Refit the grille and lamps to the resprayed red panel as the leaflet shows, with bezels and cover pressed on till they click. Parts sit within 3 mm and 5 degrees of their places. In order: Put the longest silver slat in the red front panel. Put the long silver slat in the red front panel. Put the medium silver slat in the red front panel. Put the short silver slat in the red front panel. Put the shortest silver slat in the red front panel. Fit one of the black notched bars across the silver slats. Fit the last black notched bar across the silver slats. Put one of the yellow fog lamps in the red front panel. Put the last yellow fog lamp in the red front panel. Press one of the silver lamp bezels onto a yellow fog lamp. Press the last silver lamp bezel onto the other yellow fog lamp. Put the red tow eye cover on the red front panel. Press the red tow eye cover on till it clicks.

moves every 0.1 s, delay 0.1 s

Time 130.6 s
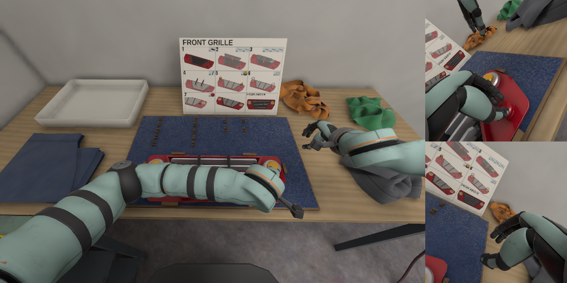C551 R566604332479594526530481594030t513518604i518560605m503561605e624544255 L537623300516599493460500408011t513472604i518450605m503448605e447590290 E500541

L500500499502500505500t501484494i499511496m501507498
L499499499502500505500t499500500i499500500m500502500
L499499499t500497499i500503499m500501500
L500500499t500504502i501499501m500498501
L499503499t500501501m500500501
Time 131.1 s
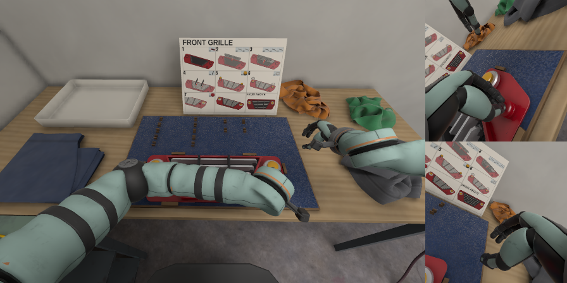C551 R566604332479594526530481594030t513518604i518560605m503561605e624544255 L537624301507600496460500408000t513466603i517454604m503452604e450589290 E500541

L499506499t500504502i500496501m500499501
L499508498
L499511498t500504501i500496501
L499511499i500497501m500498502
Lt500505501i500497501
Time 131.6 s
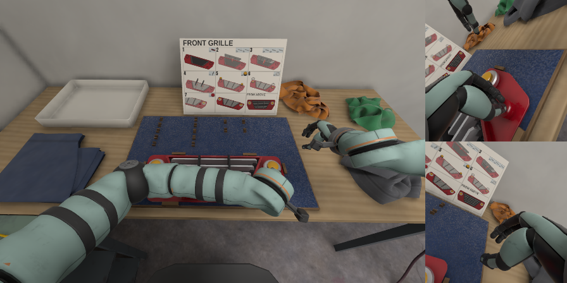C551 R566604332479594526530481593030t513518604i518560605m503561605e625544255 L538625301508600497460500408001t513467603i518453605m504452604e451590290 E500541

Lt500506502m500497503
Lt500504501m500496502
L499510498t500502501i500498501m500497502
L499504498t500508502i500493502m500492503
L499495498t500518502i500482502m500484503
L499479499500500500500t500525501i500476501m500481502e502490506
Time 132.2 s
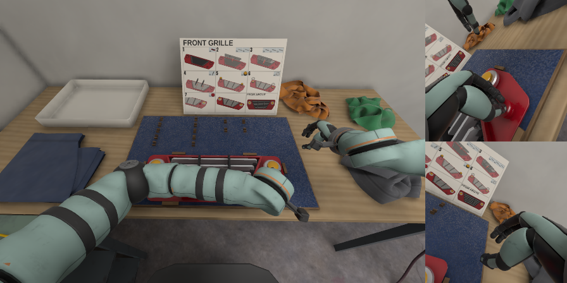C551 R566604332479594526530481594030t513518604i518560605m503561605e625544255 L538624301507600497460500408002t513467603i517453605m504452604e451589290 E500541

L498463499t500520500i500481500m500480500e504482509
L496456499m500488499
L492457501i500496499
L478467506
L463478513t500501500
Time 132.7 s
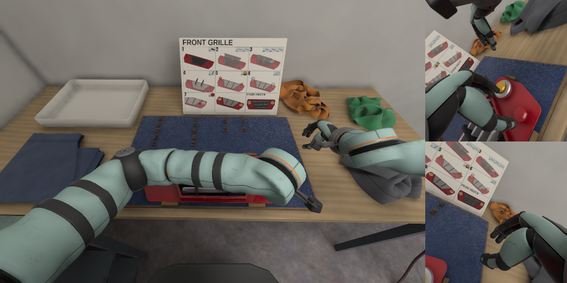C551 R566604331479594526530481594030t513518604i518560605m503561605e624544255 L536607301508600497460500408051t513492605i518429606m504428605e451582294 E500541

L453489517
L449496518
L451499516
L457500514
L468500511
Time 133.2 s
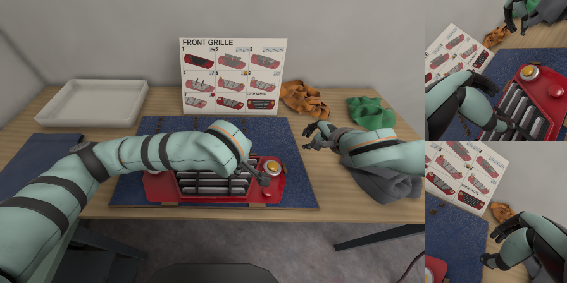C551 R566604331479594526530481594030t513518604i518560605m503561605e625544254 L512601310508600497460500408053t513493605i518428605m504428605e428580295 E500541

L480499506
L491499503
L497499500
hold
L499499499
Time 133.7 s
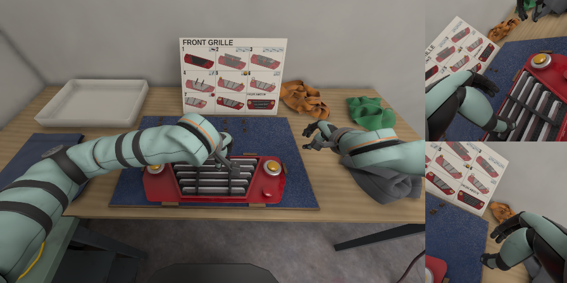C551 R566604331479594526530481594030t513518604i518560605m503561605e624544254 L503601313508600497460500408053t513493605i518428605m504428605e419581294 E500541

hold
hold
hold
hold
hold
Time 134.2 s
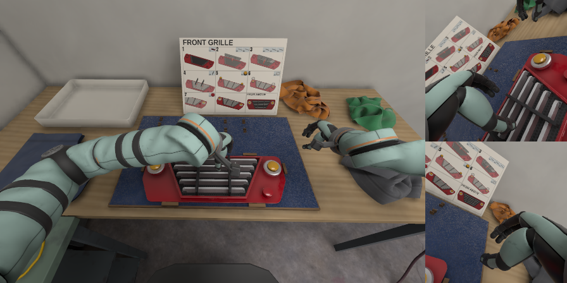C551 R566604331479594526530481594030t513518604i518560605m503561605e624544254 L502601313507600497460500408053t513493605i518428605m504428605e419581294 E500541

hold
hold
hold
hold
hold
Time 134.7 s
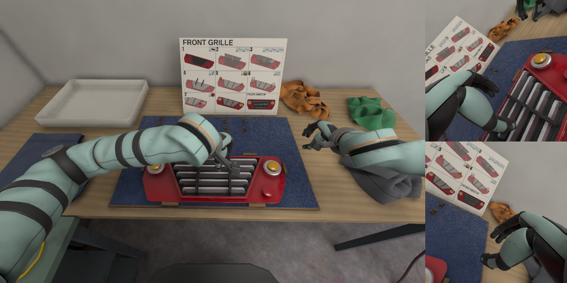C551 R566604331479594526530481594030t513518604i518560605m503561605e624544254 L502601313507600497460500408053t513493605i518428605m504428605e419581294 E500541

done
